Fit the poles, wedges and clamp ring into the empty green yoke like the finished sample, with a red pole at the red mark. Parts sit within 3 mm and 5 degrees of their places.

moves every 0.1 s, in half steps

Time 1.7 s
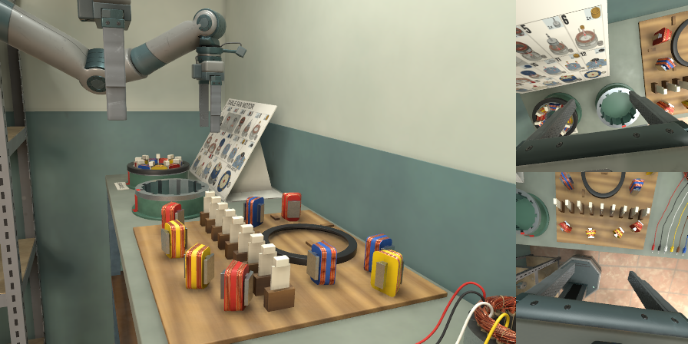C512 R446515410500600500531500405128e445457326 L468534535500600500531500405128e390497550

R497498500 L497498500
B501498500
B503492501
B505483501
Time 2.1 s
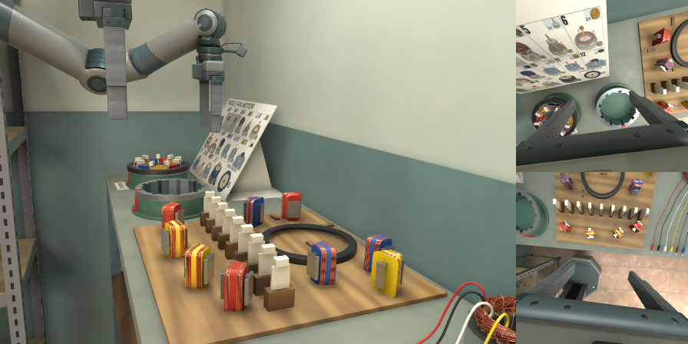C512 R447514410500600500531500405128e446457325 L469534535500600500531500405128e391497549

B508474502
B511466502
B513458502
B515452502
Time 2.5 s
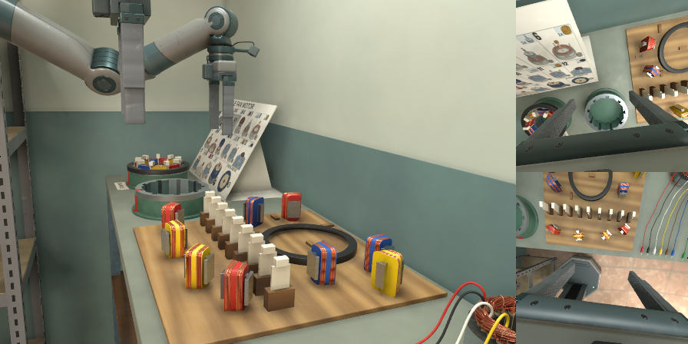C512 R457515397500600500532500405128e455457314 L478534522500600500532500405128e399497538

B517446504
B519441504
B520437504
B521435504
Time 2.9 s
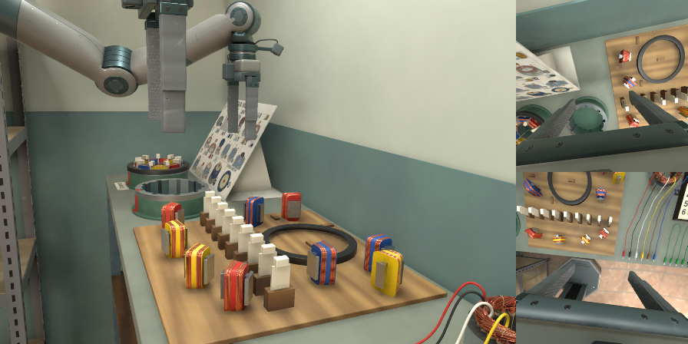C512 R473515377500600500533500406128e471457295 L492534502500600500533500406128e412497518

B522433504
B522432504
B522432504
B521434504
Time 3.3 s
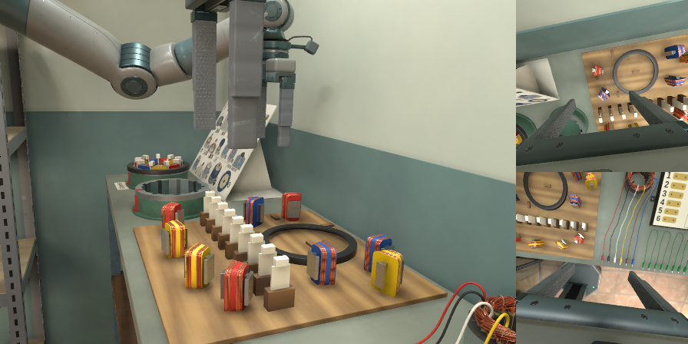C512 R492515354500600500534500406128e491457272 L510534479500600501534501406128e429497495

B520437504
B519440504
B517445503
B516451503
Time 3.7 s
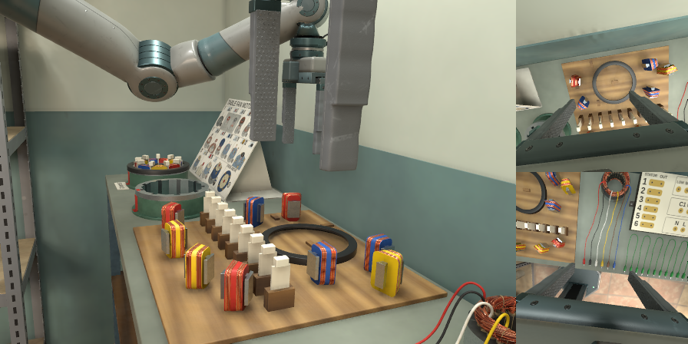C512 R508515334500600500535501406128e508457252 L524534460500600501535501406128e444497474

B514458502
B511464502
B508472502
B506481502
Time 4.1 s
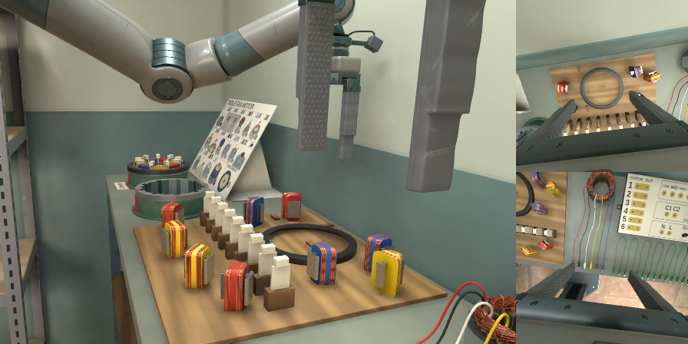C512 R517515323500600501536501407128e519457240 L533534449500600501536501407128e453497462

B504490501
hold
hold
hold
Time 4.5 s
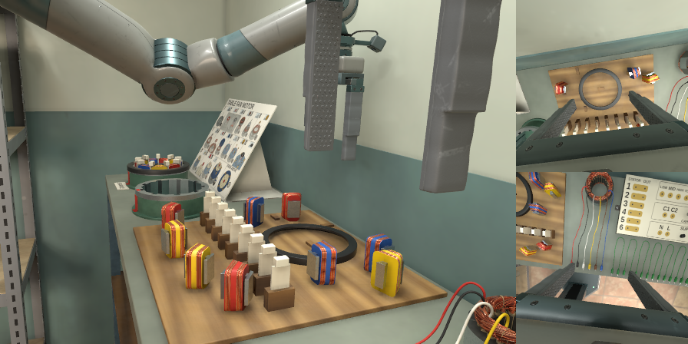C512 R518515323500600500536500407128e521457239 L533534449500600500536500407128e455497460

hold
hold
hold
hold
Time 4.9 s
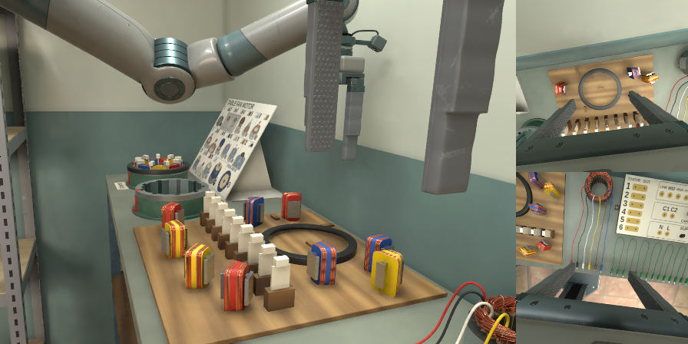C512 R518515323500600500536500407128e521457238 L534534449500600501536501407128e455497460

hold
hold
L490506525500504500500e489486524
L484518551500508500460e474472550
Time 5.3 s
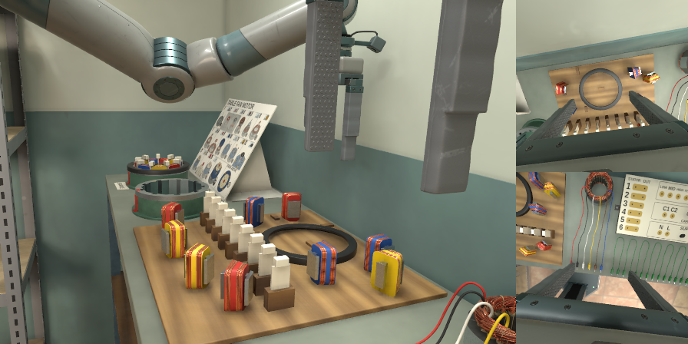C512 R518515323500600500536500407128e521457238 L533534450500600501534501406126e455496460

L473530588500512500460e454456578
L465540610498518499460e442452584
L462556620498520499460e440468570
L462568617498520499472e448488548
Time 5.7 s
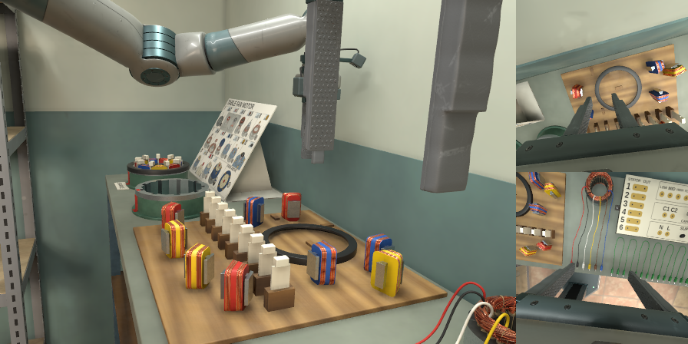C512 R518515323500600500536500407128e521457238 L528542469500600500524500403043e445489474

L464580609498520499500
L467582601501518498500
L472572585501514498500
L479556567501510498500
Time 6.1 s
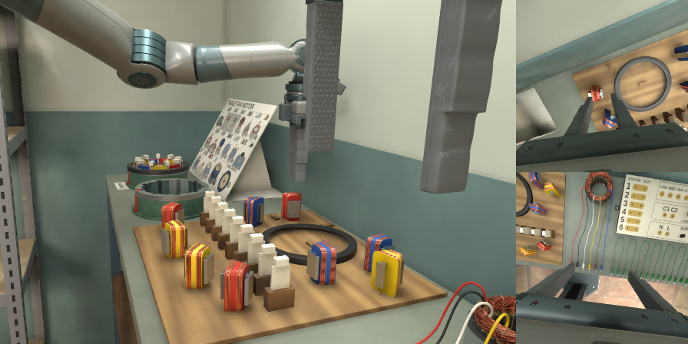C512 R518515323500600500536500407128e521457238 L523556486500600500514500401044e438491479

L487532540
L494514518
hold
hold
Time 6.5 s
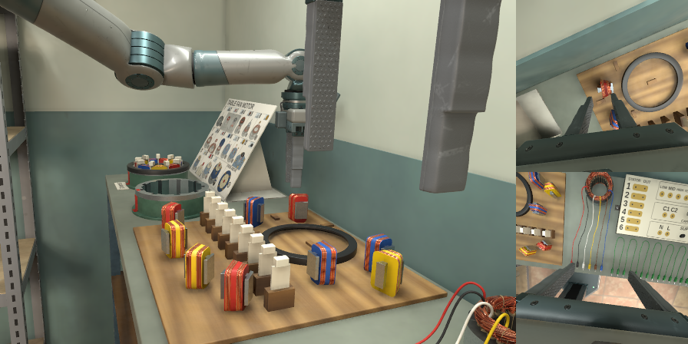C512 R518515323500600500536500407128e521457238 L522560490500600500513500401044e437492479

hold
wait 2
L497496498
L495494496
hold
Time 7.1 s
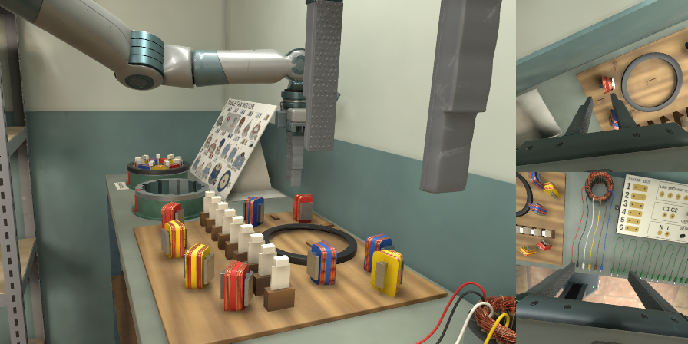C512 R518515323500600500536500407128e521457238 L522559489500600500513500401044e437492479

hold
hold
L512498491
L527498485500498500500
L537498478500496500500
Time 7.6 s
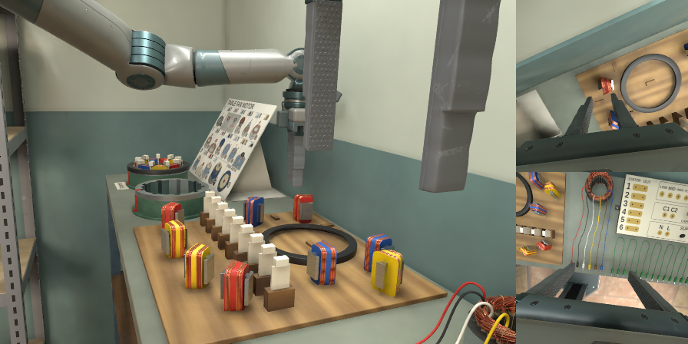C512 R518515323500600500536500407128e521457238 L523559488500600500513500401044e438491478

L537498478500494500500
L522500484
hold
hold
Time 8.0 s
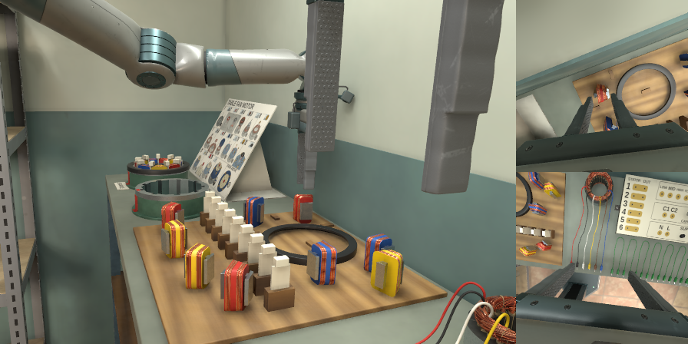C512 R518515323500600500536500407128e521457238 L529559486500600500516500401044e444491475

hold
hold
L500514500
L501532498
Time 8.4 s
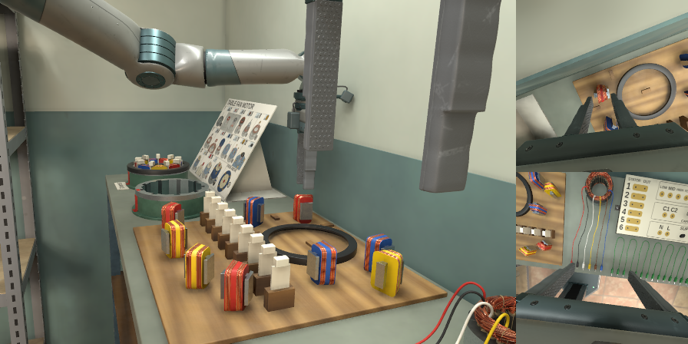C512 R518515323500600500536500407128e521457238 L529560486500600500516500401044e444491475

L500542497
L498536499
L497524500
L497514500501500498460
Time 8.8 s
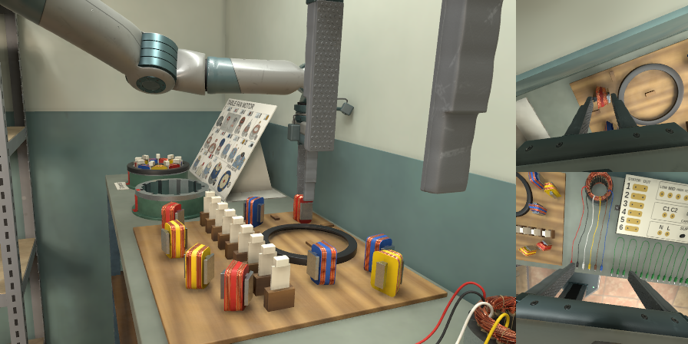C512 R518515323500600500536500407128e521457238 L529567486500600500516500401044e444493472

L498506499501500498460
L497500498500500500466
hold
L498496499
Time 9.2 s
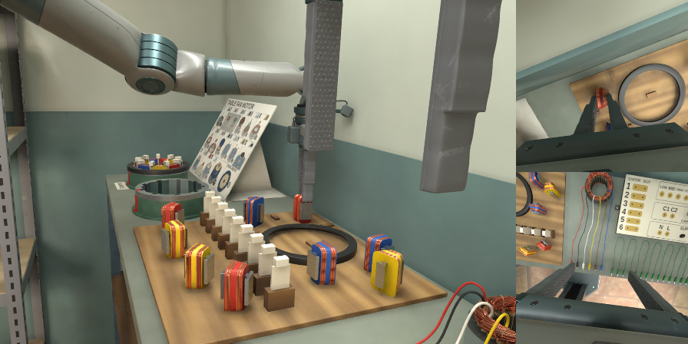C512 R518515323500600500536500407128e521457238 L529567486500600500516500401024e444494472

L496482499
L493462499
L474428505500490500500
L449406511500478500500
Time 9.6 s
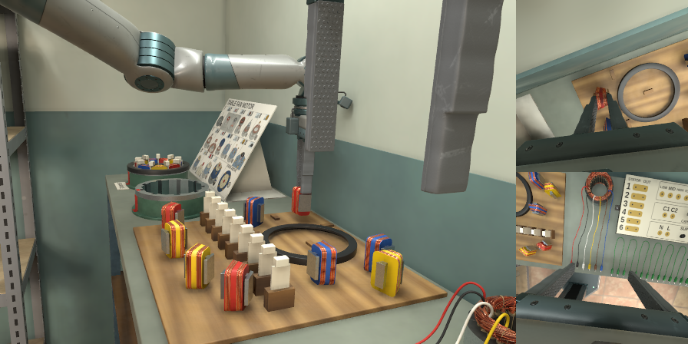C512 R518515323500600500536500407128e521457238 L527560486500600500519500402024e443493474

L410402521500458500500e420484564
L380418528500440500500e390494569
L355446534498424499500e372504568
L343476536497412500500e359514555
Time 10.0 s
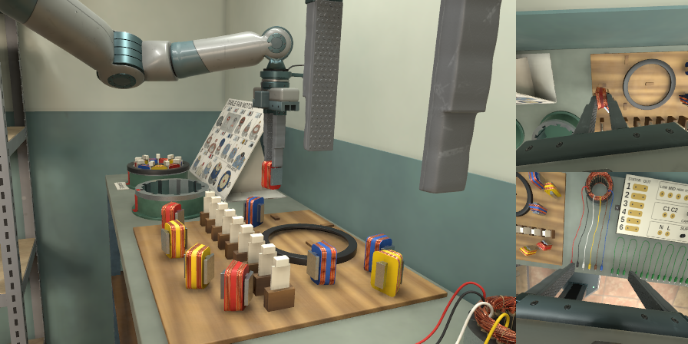C512 R518515323500600500536500407128e521457238 L506548491501600501552500415024e424492486

L341494536499404502500e353512546
L341502536499400502500
L342506534499398502500
L342508534499398502500
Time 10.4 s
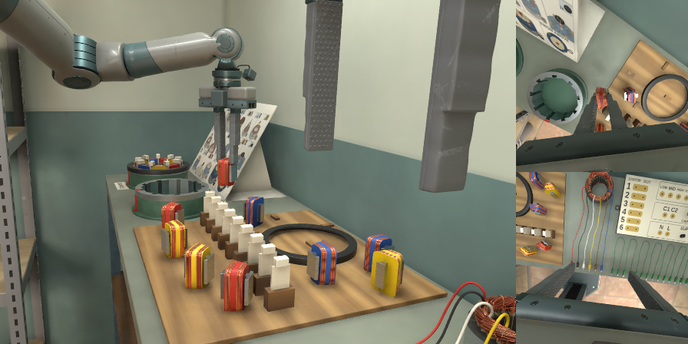C512 R518515323500600500536500407128e521457238 L479549497501600500591499459024e397493494

L341508536499398502500
L341508536499402502500
L349506535499410502500
L359506532499420502500
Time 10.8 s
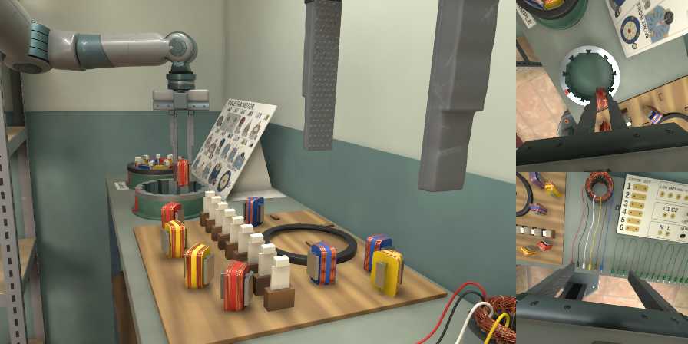C512 R518515323500600500536500407128e521457238 L452551503501600500599499516024e370485497

L375504527499432502500
L390502524502446501500e416378513
L419500516502462501500
L453496509
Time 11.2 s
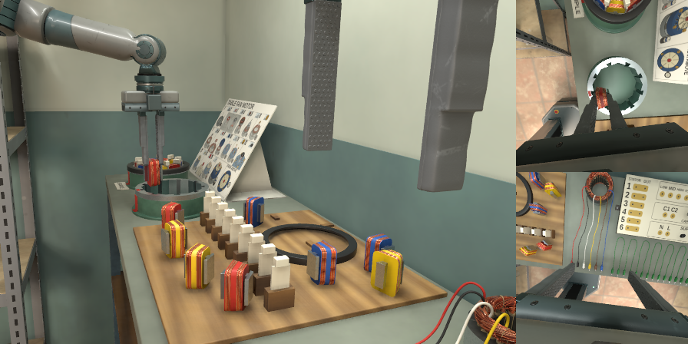C512 R518515323500600500536500407128e521457238 L435553508501600500589499545024e353465500

hold
hold
hold
L498496496500500500500
L496500495
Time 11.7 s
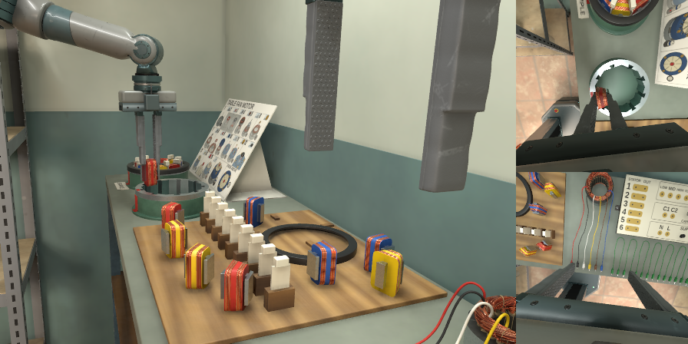C512 R518515323500600500536500407128e521457239 L434553508500600500589500546024e352461500

L495506491
L496518489
L496528492
L496538495
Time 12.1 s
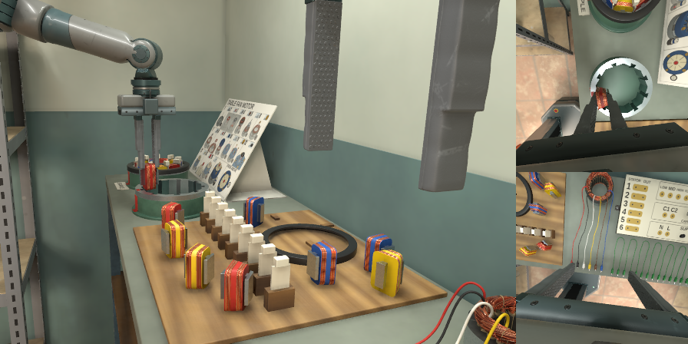C512 R518515323500600500536500407128e521457239 L433556507500600500589500546024e352463500

L497544498
L498546496
L498546496
L498536496
